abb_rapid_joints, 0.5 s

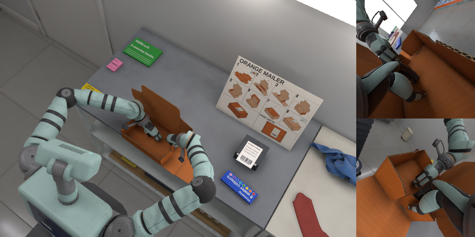R joints 117 59 -118 95 -40 35 98, 553 -113 866, 15 -1 -99, 0 100 -1, 3, tips 12 32 105, 17 48 106, 3 46 105. L joints 95 45 -85 89 121 -49 -20, 538 -2 835, 5 0 -100, -5 100 0, 27, tips 12 -19 104, 17 -59 105, 4 -58 105. Torso joints 164. Base. Camera 16 -489 2300, 40 27 -87, 57 -82 1
T_ROB_R: MoveAbsJ [117.4,58.7,-118.2,95.0,-39.6,35.0,97.8], vmax, fine, tool0;
T_ROB_R: g_MoveTo 3.1;
T_ROB_R: Set_thumb [12.3,31.7,104.5];
T_ROB_R: Set_index [16.8,48.4,105.7];
T_ROB_R: Set_middle [3.0,46.4,104.5];
T_ROB_L: MoveAbsJ [95.2,44.6,-85.0,88.8,120.5,-48.5,-20.5], vmax, fine, tool0;
T_ROB_L: g_MoveTo 26.8;
T_ROB_L: Set_thumb [12.4,-19.3,103.8];
T_ROB_L: Set_index [17.4,-59.1,104.6];
T_ROB_L: Set_middle [3.5,-58.4,104.6];
Set_torso [164.0];
Set_base [0.0,0.0,0.0];

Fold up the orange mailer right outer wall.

T_ROB_R: MoveAbsJ [117.4,58.6,-118.1,94.8,-39.6,35.2,97.7], vmax, fine, tool0;
T_ROB_R: g_MoveTo 29.6;
T_ROB_R: Set_thumb [12.4,17.9,104.5];
T_ROB_R: Set_index [17.8,60.8,105.7];
T_ROB_R: Set_middle [3.0,60.3,105.5];
T_ROB_L: MoveAbsJ [94.3,44.2,-85.3,88.2,120.0,-48.1,-21.3], vmax, fine, tool0;
T_ROB_L: g_MoveTo 26.5;
T_ROB_L: Set_thumb [12.4,-20.3,103.8];
T_ROB_L: Set_index [17.4,-58.7,105.0];
T_ROB_L: Set_middle [3.5,-59.0,104.9];
Set_base [0.0,0.1,0.0];
